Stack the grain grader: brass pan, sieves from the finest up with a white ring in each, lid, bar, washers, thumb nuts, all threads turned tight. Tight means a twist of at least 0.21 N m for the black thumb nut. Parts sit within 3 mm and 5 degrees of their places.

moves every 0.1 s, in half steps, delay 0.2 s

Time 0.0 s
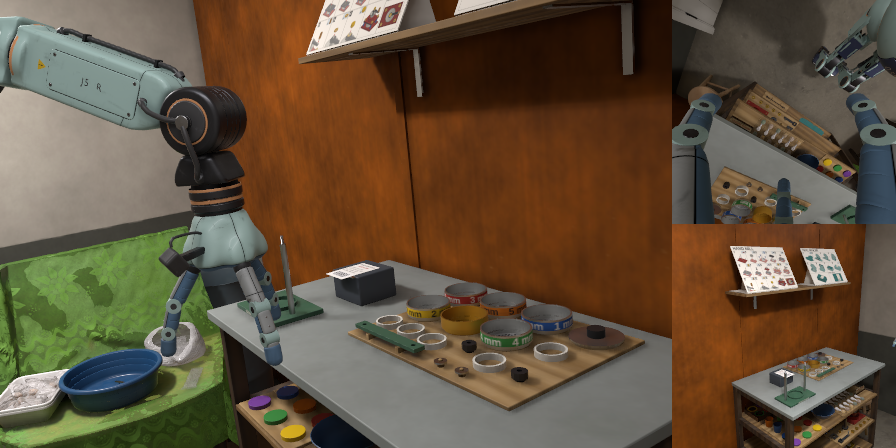C511 R465559424501600500441501581142t500418647i571541647m429541647e386469446

hold
R500496500
R500484500e500484500
R500466500e501466498
R502454501e499454497
R502446501e498454499
R502448501e498456499
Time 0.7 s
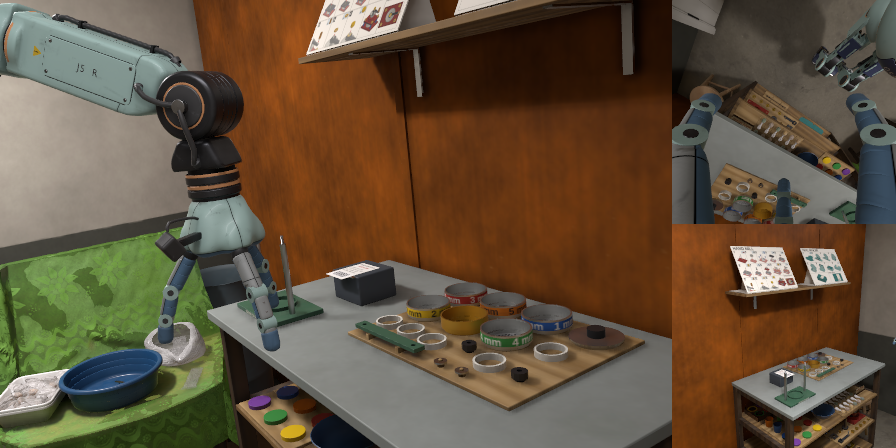C511 R465553424501600500441501581142t500418647i571541647m429541647e385466446

R500456500e499456497
R500460500e501454498
R502458501501500498500e501452498
R502458501e501450498
R500466500500500500500e505450496
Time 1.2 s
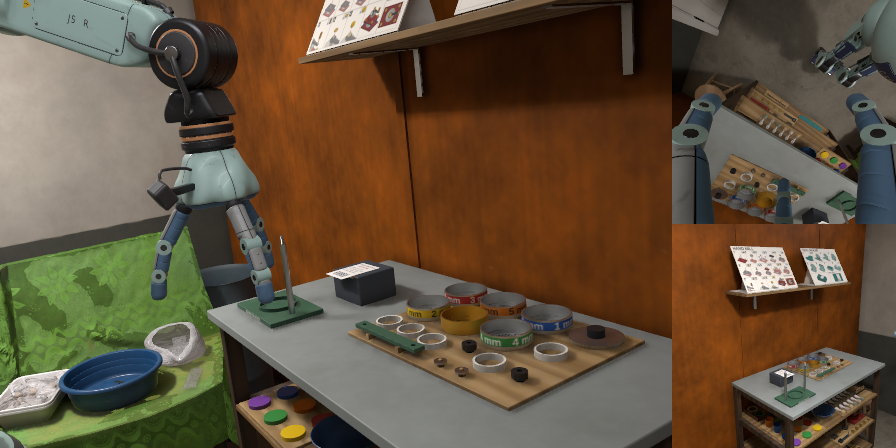C511 R466541424501600500441501581142t500418647i571541647m429541647e385453446

R498480499499500502500e507456495
hold
R498502499
hold
hold
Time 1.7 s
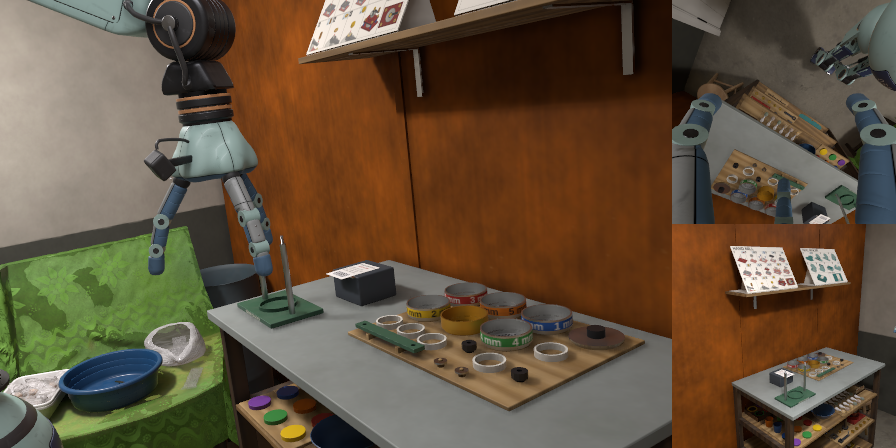C511 R466534424501600500441500581142t500418647i571541647m429541647e386442445

hold
B501500500
B508498498
B518494496
B531489494
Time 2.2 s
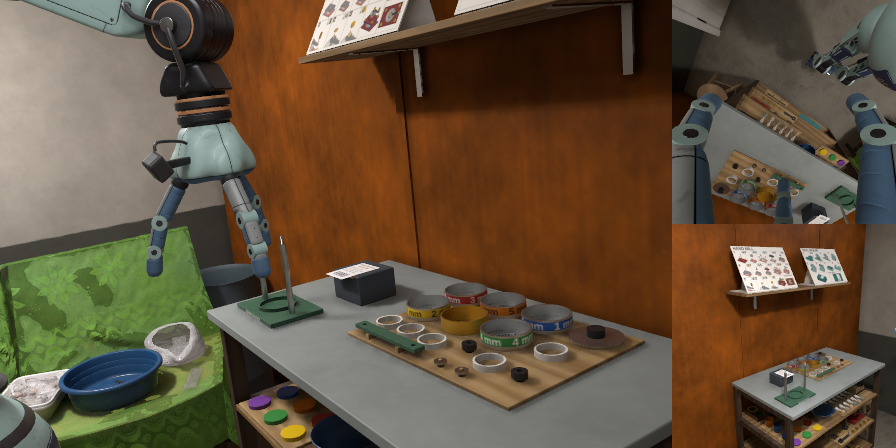C511 R466534424501600500441501581142t500418647i571541647m429541647e386442445

B542485492
B551483489
B556481488
B560480487
B560479487
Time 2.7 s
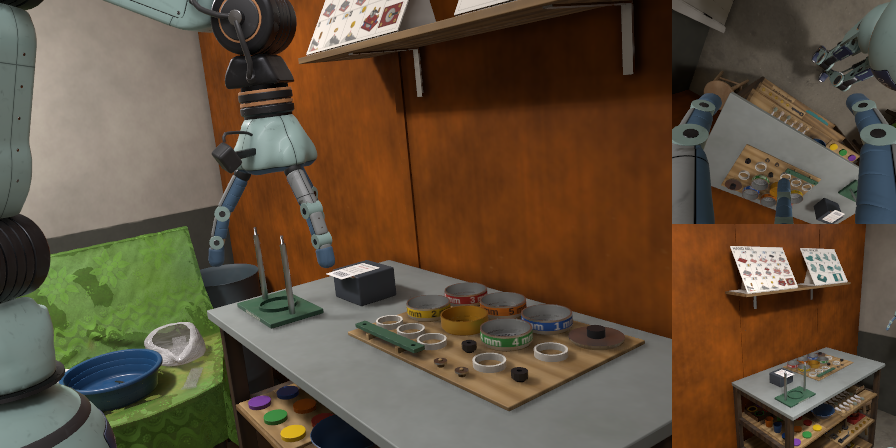C511 R483534427501600500443501582142t500418647i571541647m429541647e404442450

B558480488
B553482489
B545484490
B535488492
B525492495
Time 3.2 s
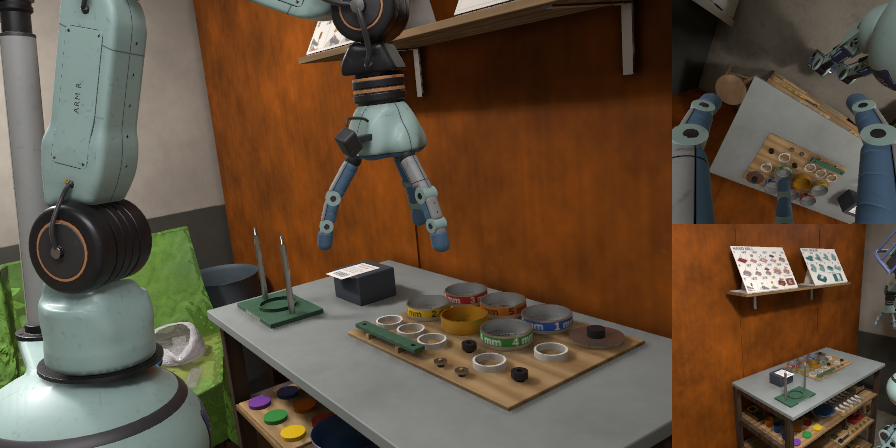C511 R517534432501600500447500585142t500418647i571541647m429541647e436442458

B513496498
hold
hold
hold
hold
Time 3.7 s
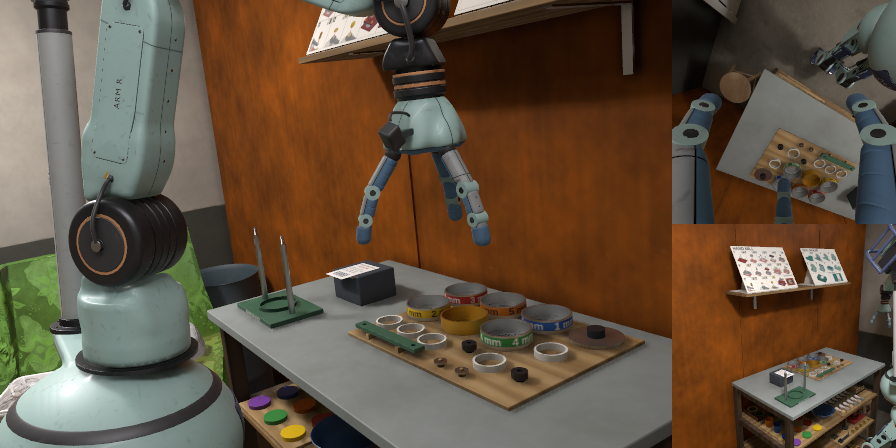C511 R526534432501600500448501586142t500418647i571541647m429541647e448442460

hold
hold
hold
R501502503
R504508518500498500500
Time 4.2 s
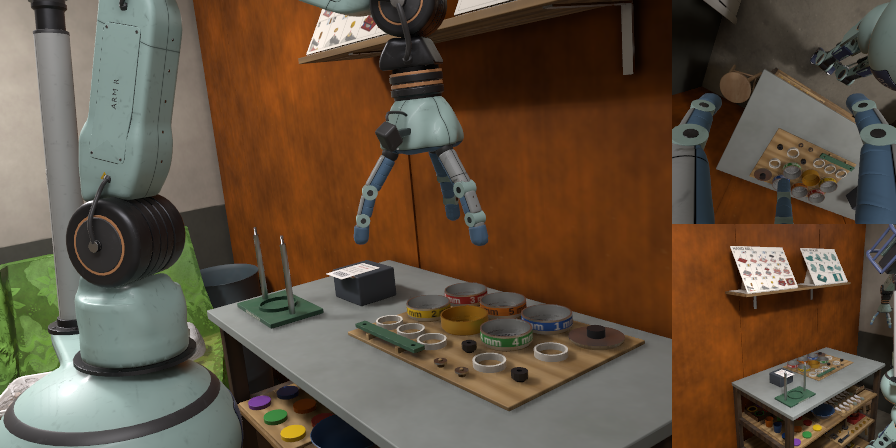C511 R525534432501600500448501586142t500418647i571541647m429541647e448442460

R509518537500496500500
R514528561500492500500
R520538578500490500500t500505500i495497500m505497500
R523544591500490500500t500512500i490494500m510494500
R523544593500490500500i490494500m510494500
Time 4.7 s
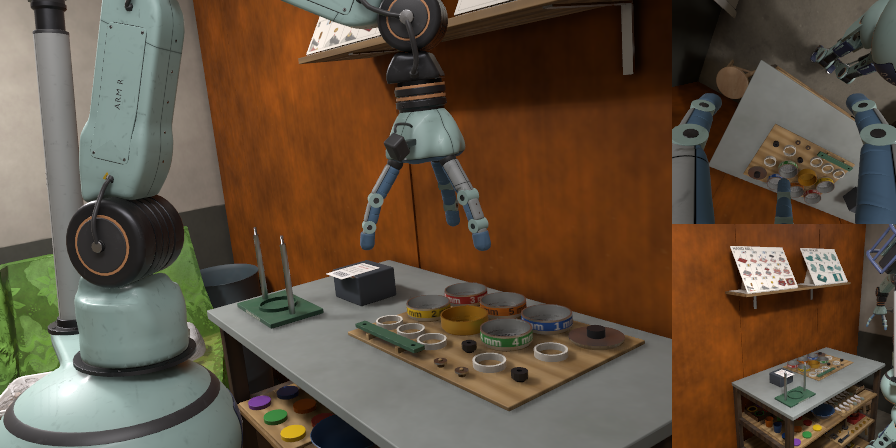C511 R528539442501600500445501583142t500418647i571541647m429541647e449443461

R523544593501490498500t500510499i491495499m509495499
R522546595503490499500t500506500i491495500m509495500
R522546595502488501500t500505500i496498500m504498500
R522546595500488500500t500505500i496498500m504498500
R523544593501490498500t500498500i496498500m504498500
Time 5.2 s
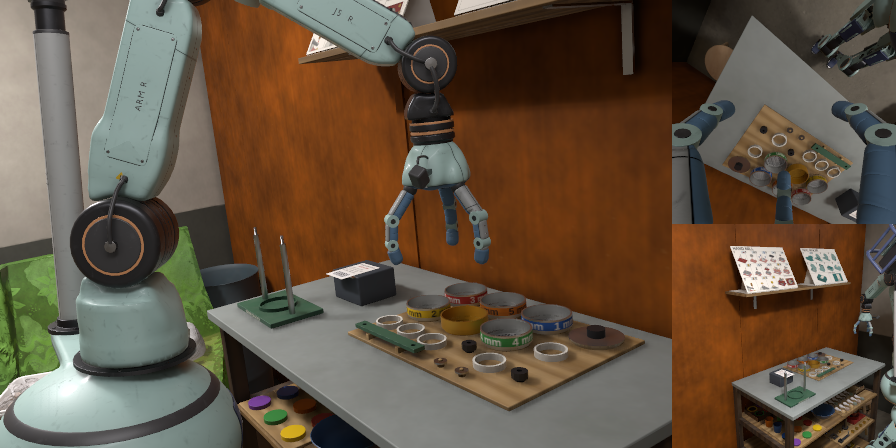C511 R533551468501600500437501578114t500433647i556532647m444532647e457445465

R523544593503490499500t500508501i482490500m518490500
R523546593503490499500t500502500i499499500m501499500
R523546593503490499500t500507500i494496500m506496500
R523546593501488498500t500499499i508504499m492504499
R523544593501488498500
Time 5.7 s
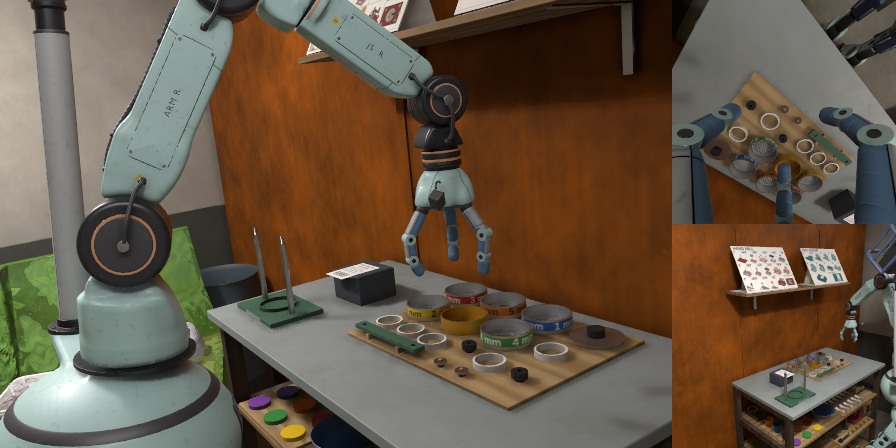C511 R539562491500600500430501571094t500440647i545526647m455526647e469452474

R524546596502488501500
R525546594502490501500i503502500m497502500
R523546593501490498500
R523546593501490498500
R523546593503490499500
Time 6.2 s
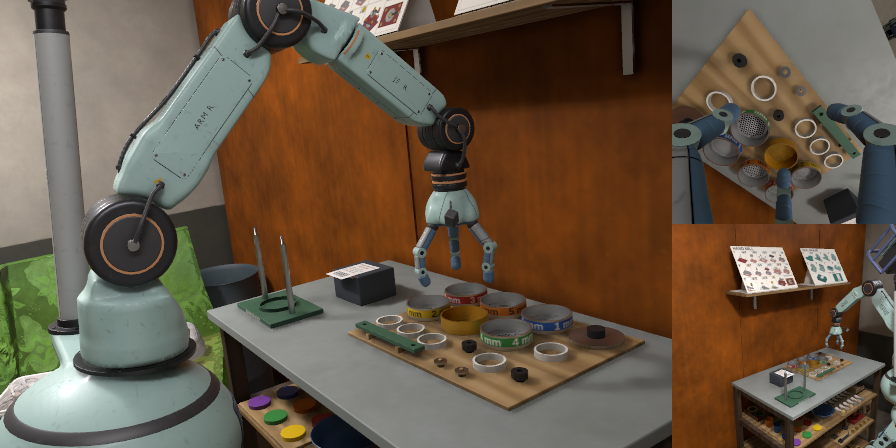C511 R545576520500600500422500563106t500439646i553530646m447530646e480463487

R523546593503488499500
R523546593501488498500
R523548593501490498500
R520552582500492500500
R516556562503492499500
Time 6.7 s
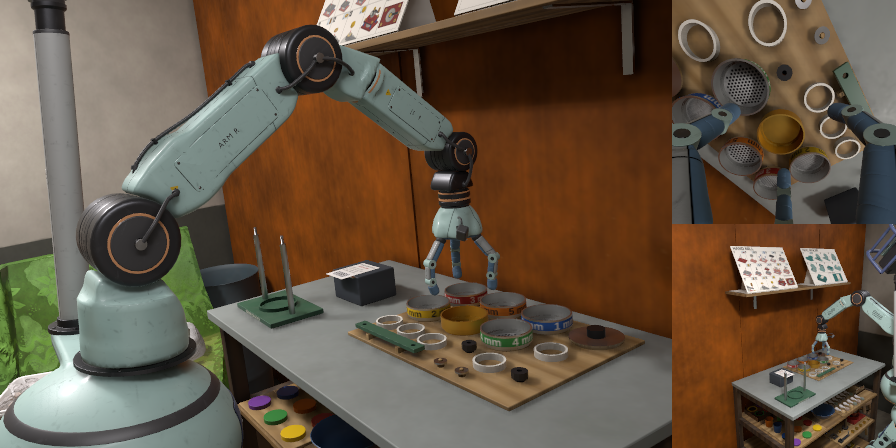C511 R551589546500600500416500554107t500439646i553531647m447531647e489479502

R509550533503496499500
R503540511
R502522501
hold
hold
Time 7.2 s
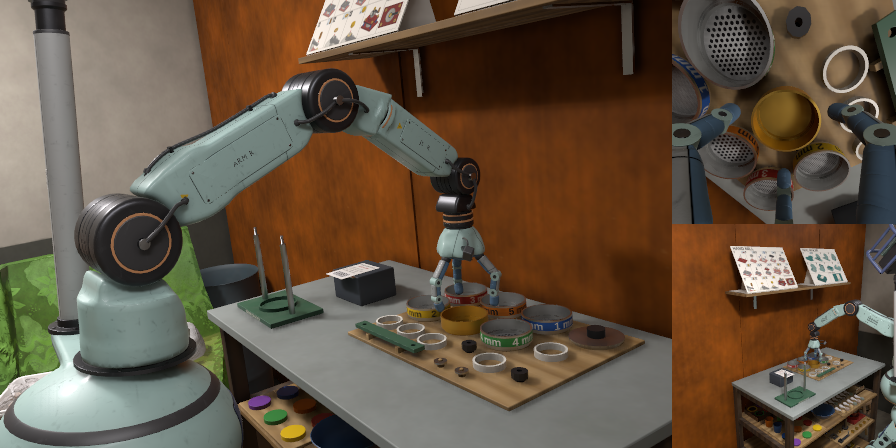C511 R554601557500600500414500551107t500439646i553531647m447531647e494496511

hold
R496518500
R491536500501500498500
R494542499
R498532499
R500520500
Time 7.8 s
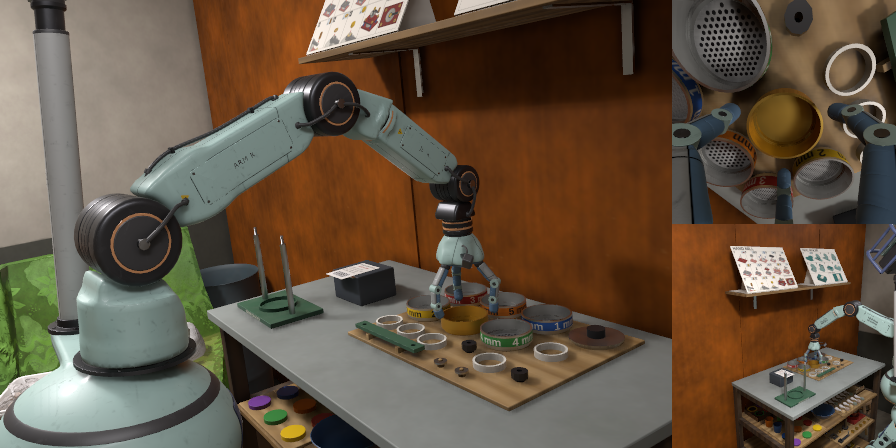C511 R553604557500600501414500551107t500439646i553531647m447531647e494497511

hold
hold
Rt500507500i495497500m505497500
Ri490494500m510494500
Ri491495500m509495500
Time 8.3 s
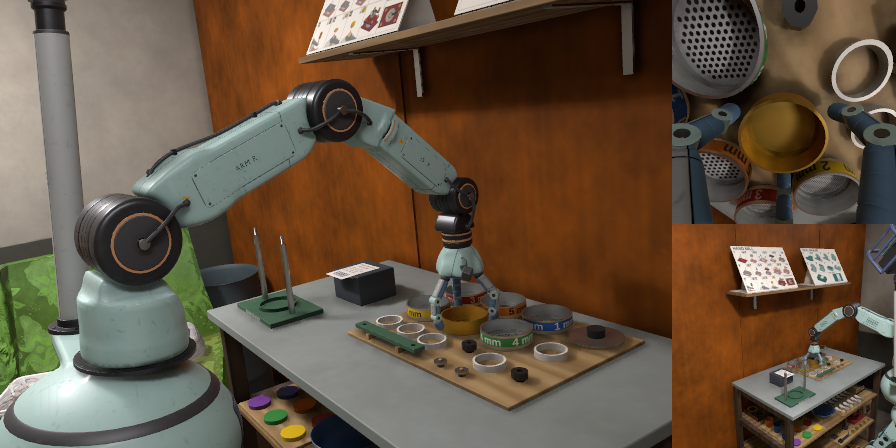C511 R553610557501600501414500551107t500439646i553531647m447531647e495500512

Rt500502500i495498500m505498500
Rt500499500i496498500m505498500
Rt500509500i484491498m516491498
Rt500519499i473485495m527484495
Rt500523497i470483493m530483493
Ri471484493m529484493
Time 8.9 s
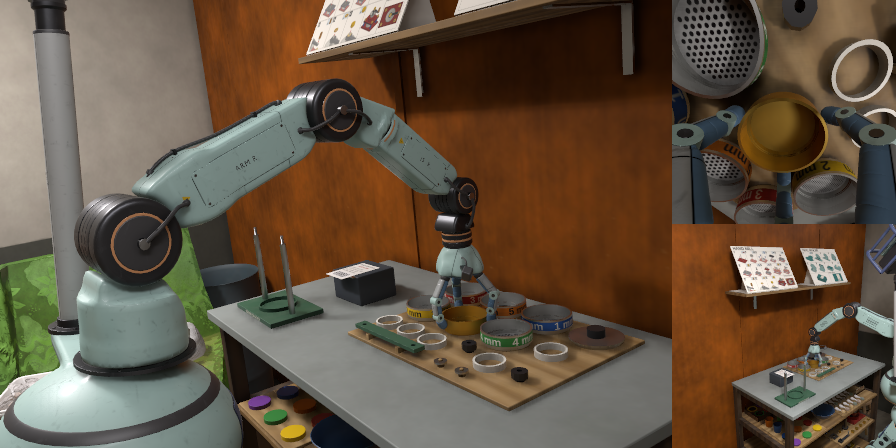C511 R553610557501600501414500551093t500444646i546526647m454527647e495500512

Rt500520497i473485494m527485494
Rt500518498i475486495m525486495
Rt500516499i477487496m523486496
Ri478487496m522487496
R500496500t500515499
R500480500i479488497m521488497
R496460503500502500500
R479442513500506500500
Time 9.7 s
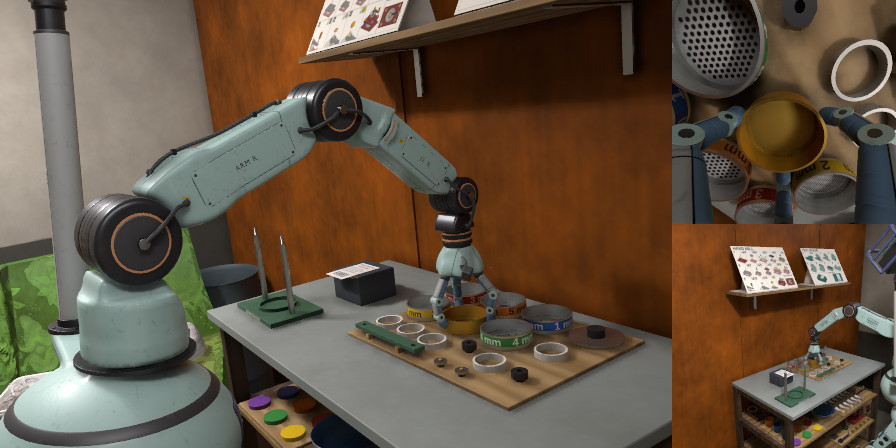C511 R553609557501600501414500551089t500445647i545525646m455525646e495499512

R459430528500512500500
R441434540500518500500
R427444548499522502500
R421452552499522502500
R421452552500522500500
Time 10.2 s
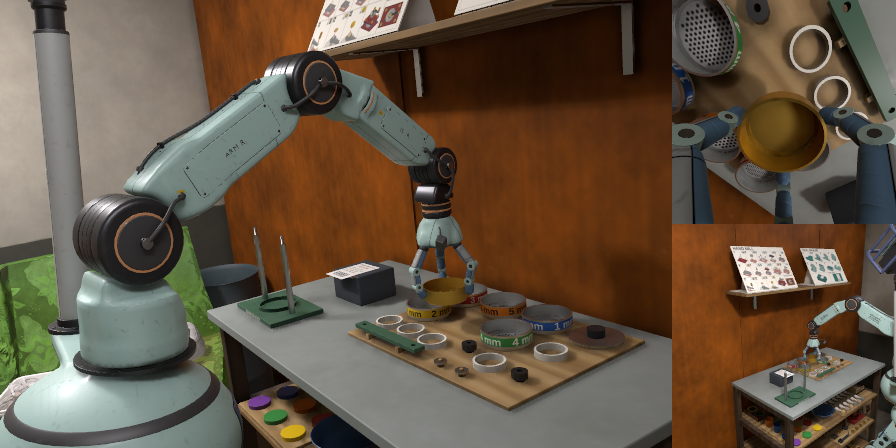C511 R542594563501600501420500560089t500445647i545525647m455525646e488488512

R421450552500524500500
R421452552499524502500
R421452552501524503500
R421452552501524503500i479487496m521487496
R422450553500522500500
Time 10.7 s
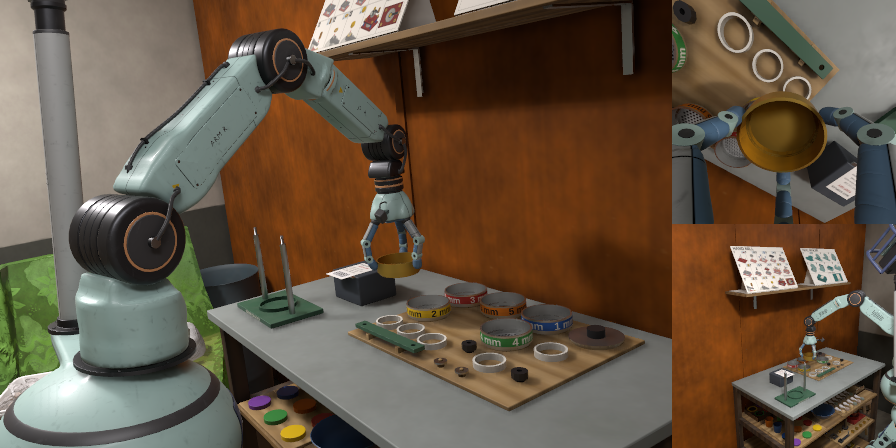C511 R520581577501600500435500576089t500445647i545525647m455525646e474477516

R422452553500522500500
R421452552500524500500
R421452552499524502500
R421452552501522503500
R420456553502522501500
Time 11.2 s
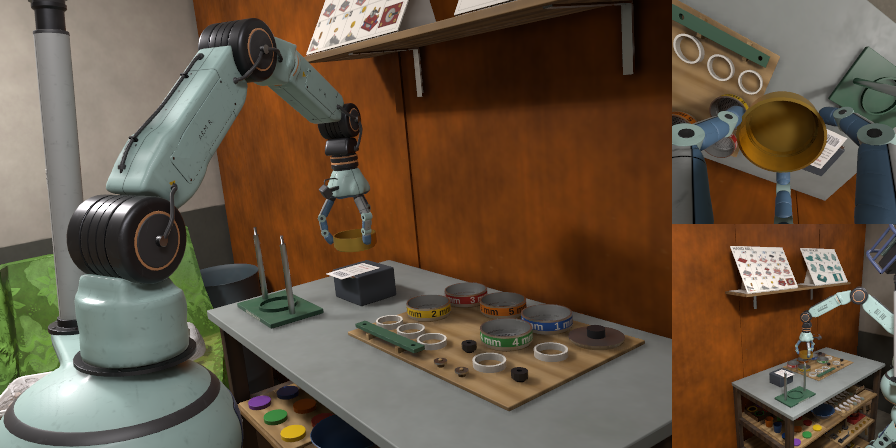C511 R498567591501600500454500589089t500445647i545525647m455525646e462471519

R420464553500524500500
R416472556500524500500
R415486558500524500500
R409494559502524501500
R410500557502522501500
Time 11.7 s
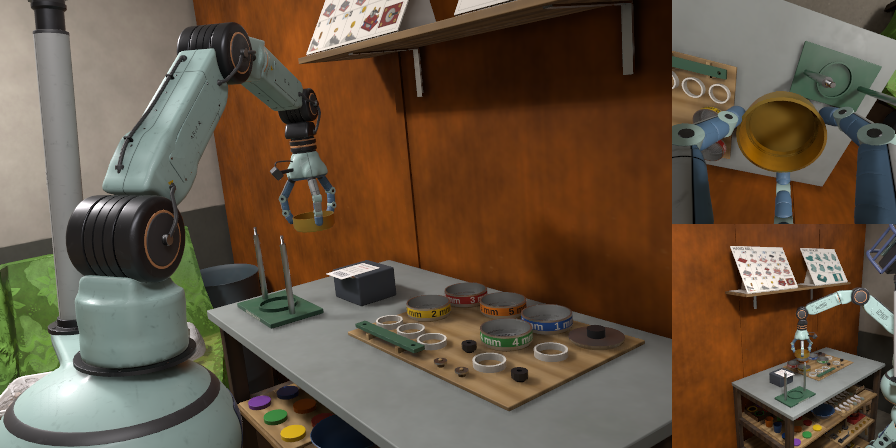C511 R476558605501600500475500597089t500445647i545525647m455525646e452471525

R413502557502522501500i480487496m520487497
R420514553499522502500
R430528548499520502500
R454552529502512501500
R479574513
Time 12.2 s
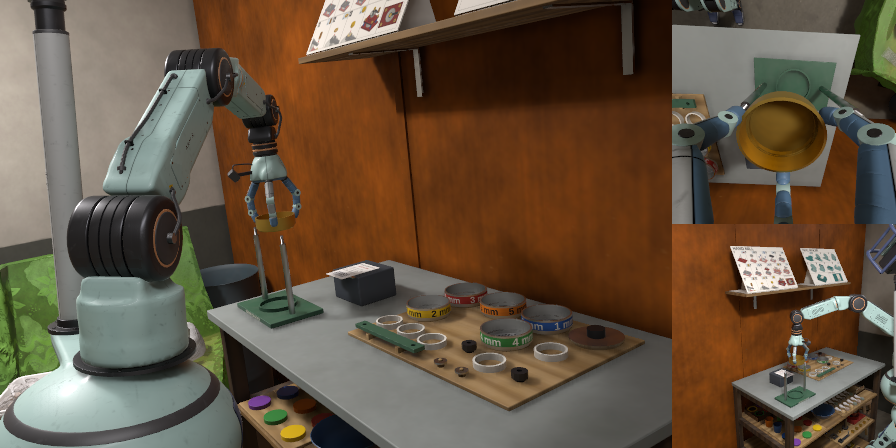C511 R452559620500600500496500600089t500445647i545525647m455525646e441479535

R495584502
R500586500
R500586500
R501586498
R501584498
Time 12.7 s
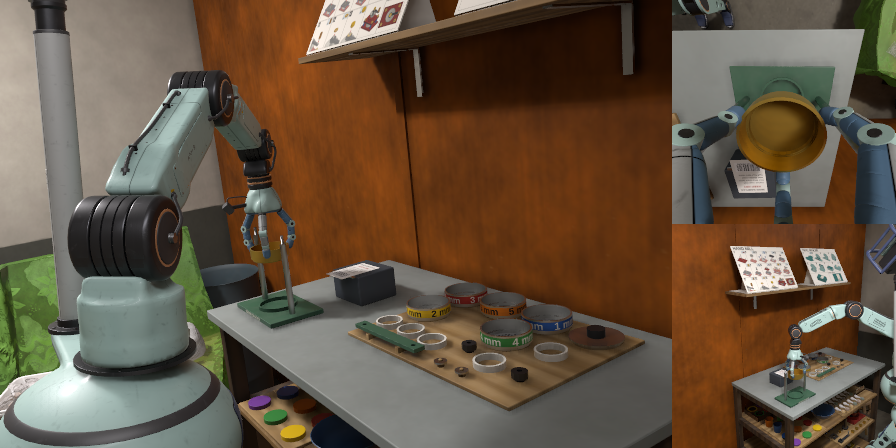C511 R448578623500600501499499600089t500445647i545525647m455525646e439488541

R501580498
R500562500i480486497
R500544500
R500520500
hold
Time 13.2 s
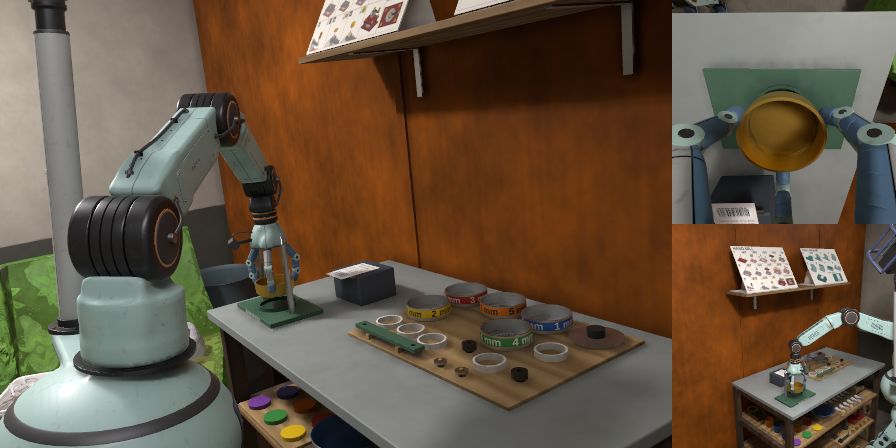C511 R448600623500600501499499600089t500445647i545524647m455525646e440498546

hold
Rt500517499i480486496m520486497
R500500500
R500506500
R500516500
R502520501t500518499i478486496m521486496
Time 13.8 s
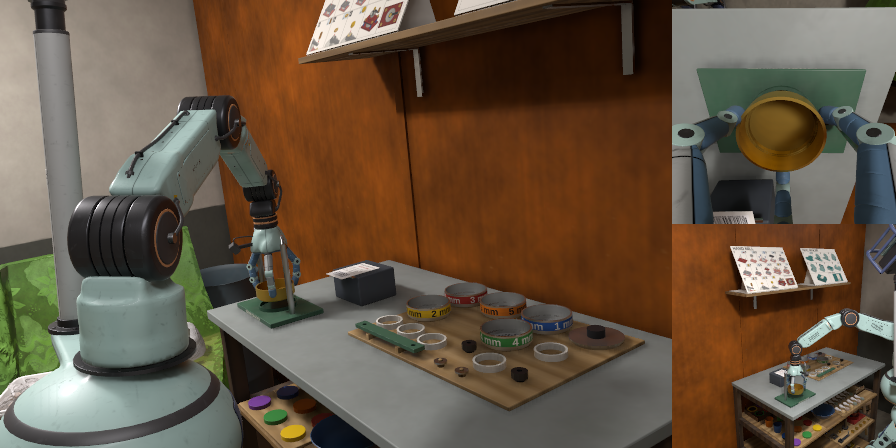C511 R448602623500600501499499600089t500444647i545524647m455524647e440499546

R502518501
R500516500
R500516500
R500512500
Rt500519498i478486495m522486495
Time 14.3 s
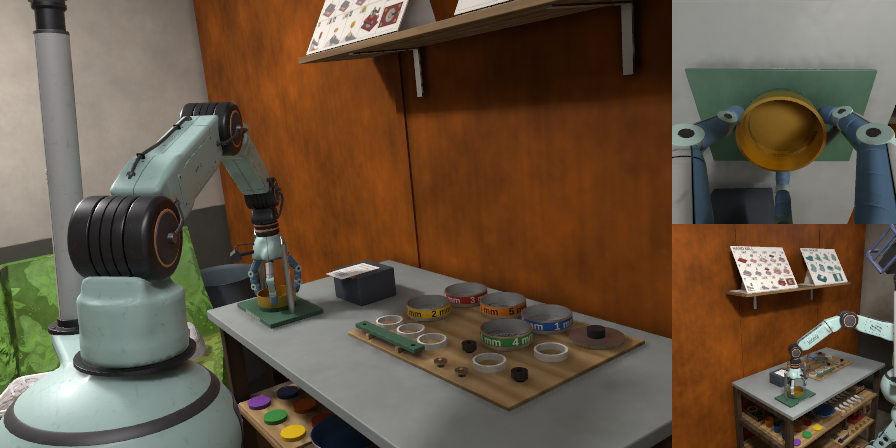C511 R448607623500600501499499600089t500444647i545524647m455524647e440502547

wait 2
Rt500510500i489493499m511493499
Rt500500501i500500501m500500501
Rt500498500i502501500m498501500
Rt500496500i503502500m497502500
Rt500495500i507505500m493504500
Ri506505500m494505500
Rt500500499i504504500m496504500
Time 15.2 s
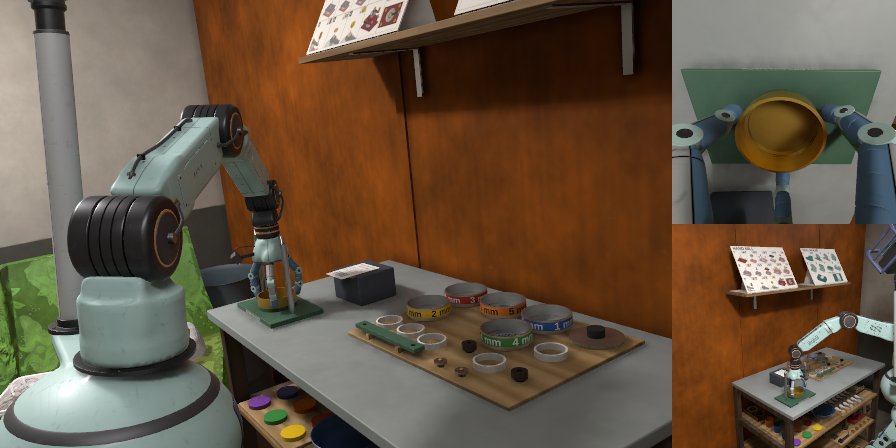C511 R448608623500600501499499600095t500441647i547525647m453525647e440503548

Rt500502500
R500488500m500501500
R500470500
R500442500
R500418500
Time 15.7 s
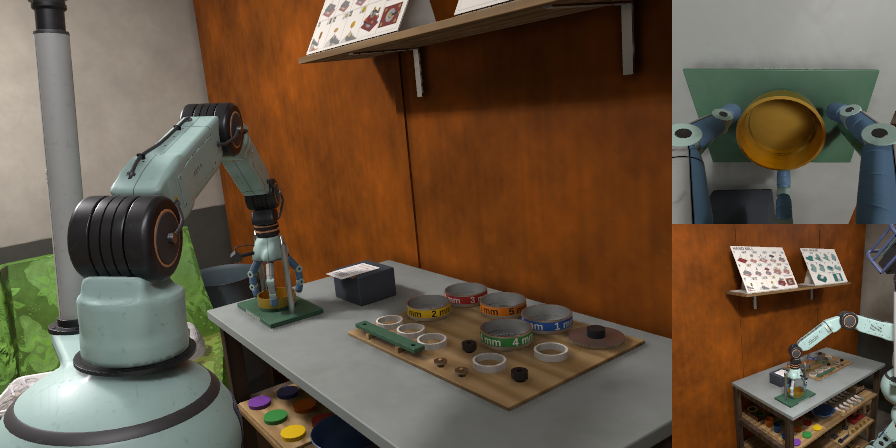C511 R448607623500600501499499600105t500440647i552529647m448530647e440503547

R500400500
R500390500
R500390500
R500390500
R508398498
